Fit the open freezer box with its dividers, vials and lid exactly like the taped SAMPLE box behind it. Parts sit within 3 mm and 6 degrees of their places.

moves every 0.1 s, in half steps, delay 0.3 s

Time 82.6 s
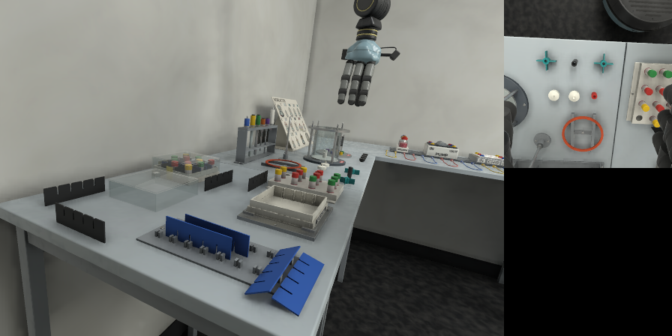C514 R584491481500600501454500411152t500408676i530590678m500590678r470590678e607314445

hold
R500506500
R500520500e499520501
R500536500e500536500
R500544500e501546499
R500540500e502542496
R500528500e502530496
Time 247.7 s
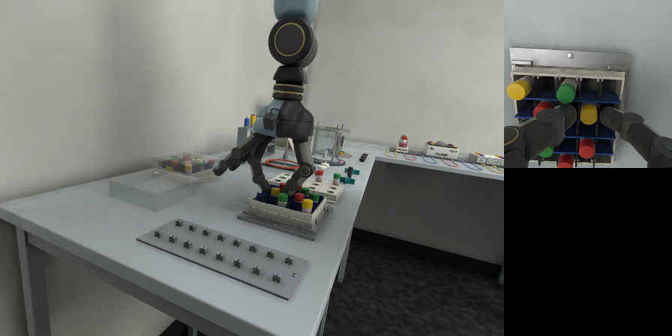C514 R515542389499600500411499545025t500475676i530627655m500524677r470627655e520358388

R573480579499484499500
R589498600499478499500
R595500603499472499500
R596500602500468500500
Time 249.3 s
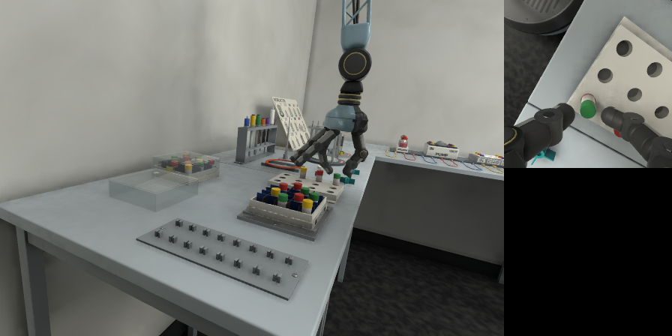C514 R566543444500600500400500494029t500473676i530625657m500525678r470625657e556359441

hold
hold
Rt500506499i500502498m500495499r500502498
hold
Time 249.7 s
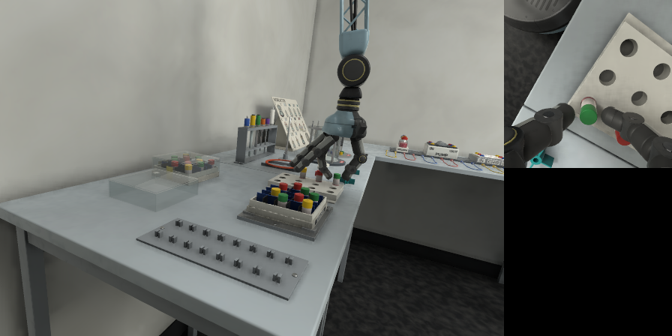C514 R566545443500600500400500494029t500473676i530625657m500525678r470625657e555360441

Rt500506499
Rt500506499m500495498
Rt500506499m500495498
Rt500506499m500495498
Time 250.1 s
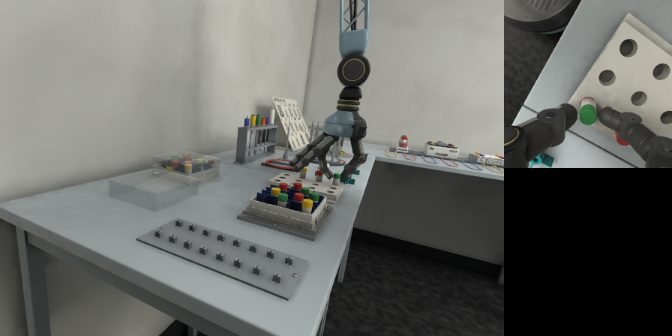C514 R565545443500600500400500494020t500478675i530626655m500521677r470627655e555360441

Rm500495498
Rt500505499
Rt500506499
hold
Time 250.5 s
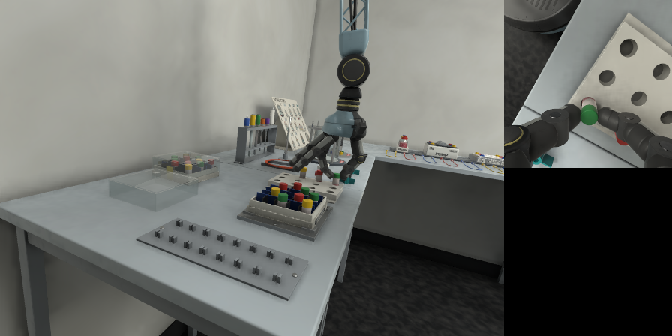C514 R565545443500600500400500494015t500481675i530627655m500520677r470627655e555360441

Rt500505499
Rm500494498
hold
R500484500
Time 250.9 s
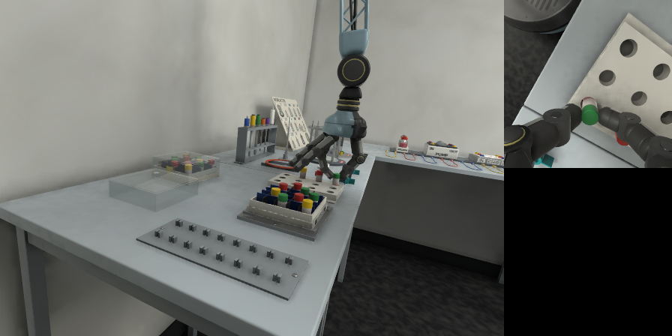C514 R566545443501600500400501494015t500482676i530627655m500520677r470627655e555360441

R500458500
R488432489500504500500
R468416473500508500500
R441430448499516501500
R416462427499522501500
R402490414499528499500
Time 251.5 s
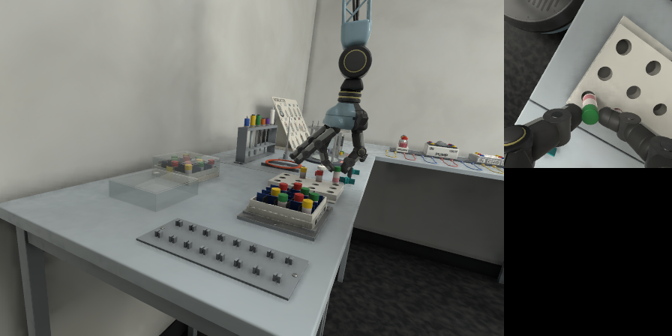C514 R564535442500600500400500496015t500482676i530627655m500520677r470627655e557348436

R396500410500532500500
R395500409500532500500
R399500411499532501500
R400498412499530501500
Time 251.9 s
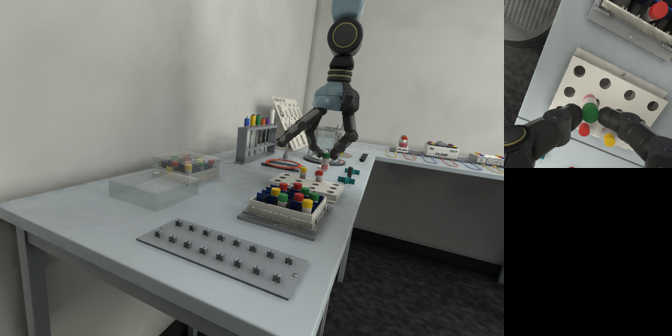C514 R550528430500600500400500510015t500483676i530627655m500520677r470627655e550343425

R406500418499528501500
R415500426500522503500
R429502438501516501500
R450508456500510500500
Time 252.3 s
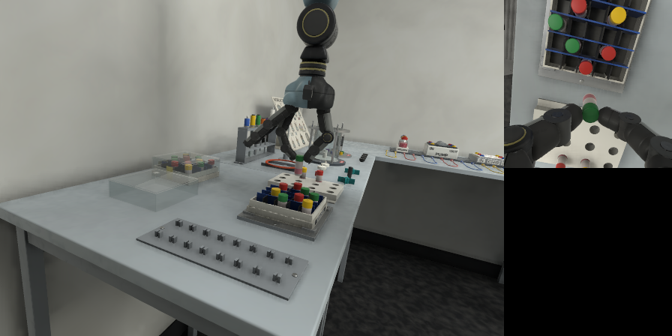C514 R529528412500600499405500532015t500483676i530627655m500520677r470627655e537343408

R474522477
R492524494499502501500
R500516500
hold
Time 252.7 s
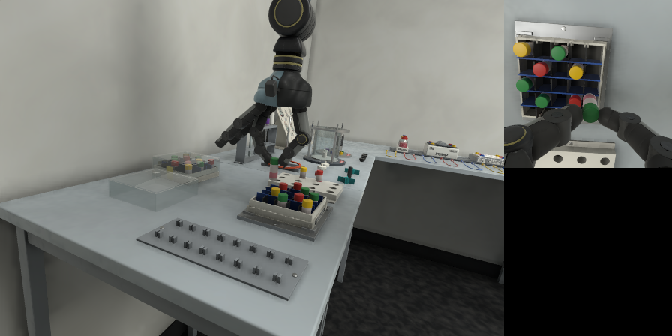C514 R514528398499600500410500544015t500483676i530627655m500520677r470627655e529345393

hold
hold
hold
hold
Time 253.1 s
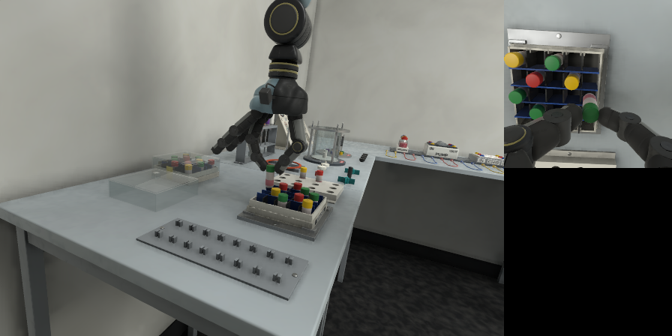C514 R513532397499600499411499545015t500483676i530627655m500520677r470627655e527348394

R501502504500502503500
R504506507498502504500
R504512507
R503518503
